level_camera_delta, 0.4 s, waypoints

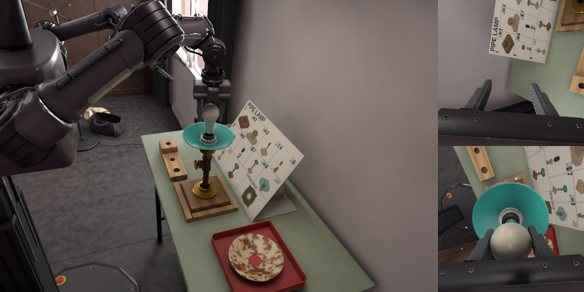R 7 491 872, 0 100 -1, 99 0 12, 56. L -128 455 1155, 76 65 7, -60 74 -32, 64. Base. Camera 846, 4 57 82, 100 -7 0

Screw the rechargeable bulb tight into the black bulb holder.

R501510500500508500494 L500500500 B500500500
